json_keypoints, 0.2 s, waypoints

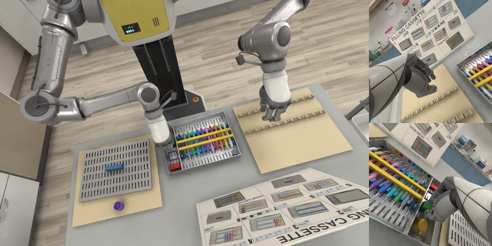R 559 -10 28, 1 0 -100, 100 1 1, 10, tips 15 31 134, 17 65 135, 7 49 68, -11 47 60. L 593 343 152, 1 -1 -100, -100 1 -1, 15, tips 16 -35 135, 26 -66 136, 7 -67 136, -11 -44 71. Base. Camera 882 85 721, -50 -2 -87, 21 97 -15
{"right": {"points": [558.0, -9.4, 148.5, 543.7, -9.8, 28.4, 573.5, -9.6, 28.5], "thumb": [15.3, 30.8, 134.3], "index": [16.8, 64.7, 135.3], "middle": [7.4, 48.8, 67.9], "ring": [-11.0, 47.0, 60.3]}, "left": {"points": [592.1, 344.1, 271.7, 575.4, 343.3, 151.5, 610.8, 343.1, 151.8], "thumb": [16.0, -35.1, 134.5], "index": [25.9, -66.4, 135.6], "middle": [7.2, -66.9, 135.9], "ring": [-10.5, -43.7, 70.8]}, "base": [0.0, 0.0, 0.000]}

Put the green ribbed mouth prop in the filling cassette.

{"right": {"points": [557.6, -10.0, 144.7, 542.9, -10.4, 24.6, 573.2, -10.1, 24.8], "thumb": [15.4, 30.5, 134.3], "index": [16.7, 65.0, 135.5], "middle": [7.4, 48.8, 67.8], "ring": [-11.0, 46.3, 60.6]}, "left": {"points": [592.2, 343.9, 271.7, 575.4, 343.3, 151.6, 611.0, 343.1, 151.9], "thumb": [15.9, -34.6, 133.8], "ring": [-10.5, -43.8, 70.6]}}
